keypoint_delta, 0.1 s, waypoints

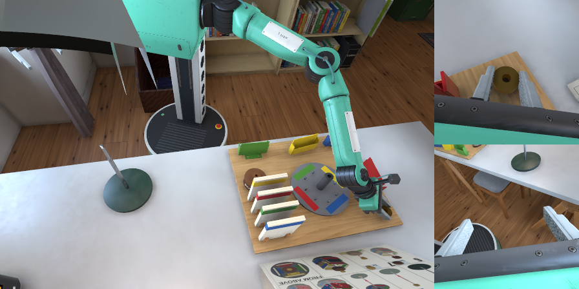R -621 532 775, 68 51 -52, -62 4 -78, 110. L 600 762 295, 75 58 -32, -40 2 -92, 37. Base. Camera 790, 3 80 59, 100 -3 0

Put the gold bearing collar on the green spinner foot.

R500501501499500499499500499 L495485501515499532485501464 B500500500
